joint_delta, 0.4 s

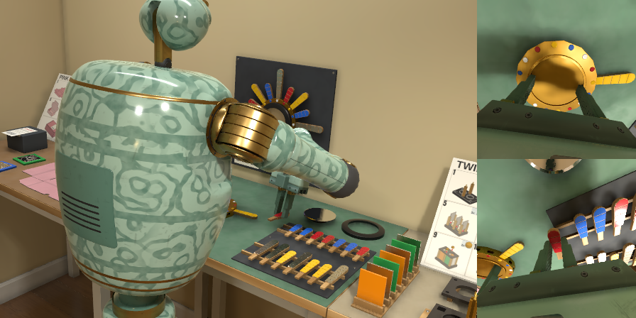R joints 68 20 -71 81 117 -122 -72, 473 -93 49, -25 5 -97, -16 -99 0, 19. L joints 102 28 -125 105 102 -67 90, 444 142 28, 0 0 -100, -9 -100 0, 81. Torso joints 302. Base. Camera -728 -812 667, 76 56 -31, 60 -80 5

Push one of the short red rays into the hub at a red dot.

R516428500418466571631482 L501497498500500496501507
